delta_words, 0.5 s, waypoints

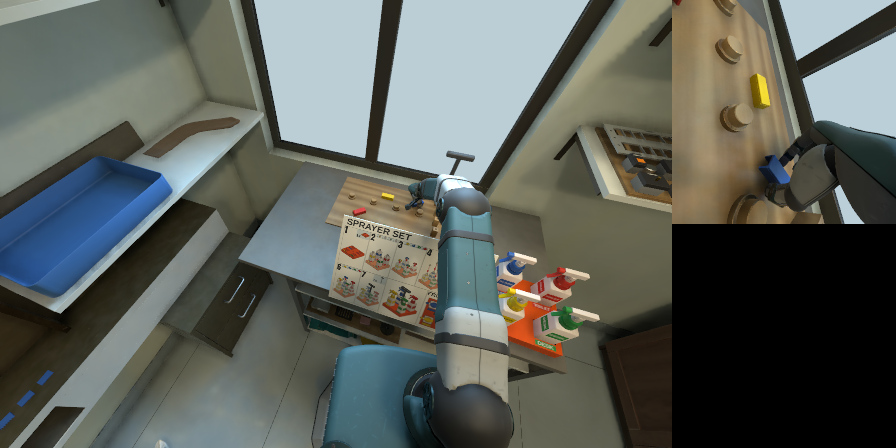R 352 801 742, 34 94 8, -22 0 98, 16, tips 15 25 124, 16 69 125, 7 44 74. Base. Camera 825, 0 79 61, 100 0 0

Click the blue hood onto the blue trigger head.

R right 0 tipaway 0 close 9t500506500i499492500m500500499 B500500500
